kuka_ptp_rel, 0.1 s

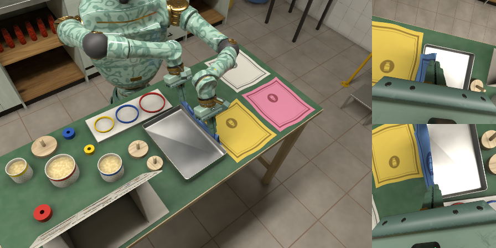R joints 124 -10 -107 94 -115 79 -112, 450 136 982, 40 11 -91, 27 -96 0, 2. L joints 91 30 -72 84 94 -111 -80, 649 186 982, 41 9 -91, 25 -97 1, 2. Torso joints 274. Base. Camera 1222 -201 1905, -55 26 -80, 36 93 5

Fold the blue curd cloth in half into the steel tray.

R: PTP_REL {A1 -0.15, A2 0.44, A3 -0.29, A4 0.29, A5 -0.17, A6 -0.28, A7 0.01}
R: GRIP(0.8)
L: PTP_REL {A1 -0.13, A2 -0.59, A3 -0.02, A4 -0.78, A5 -0.45, A6 0.36, A7 -0.32}
L: GRIP(0.6)
